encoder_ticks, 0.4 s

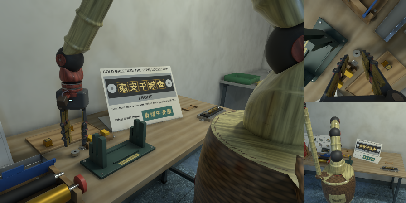R joints -6 31 35 81 0 33 66, 628 66 866, -1 -1 -100, 86 50 -1, 42. Torso joints 292. Base. Camera 95 528 1229, 44 -85 -30, -88 -48 6
1977,2398,2442,2973,2045,2428,2802,42,292,0,0,2048

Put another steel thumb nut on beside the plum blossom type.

1974,2412,2449,2966,2048,2406,2787,42,292,0,0,2048
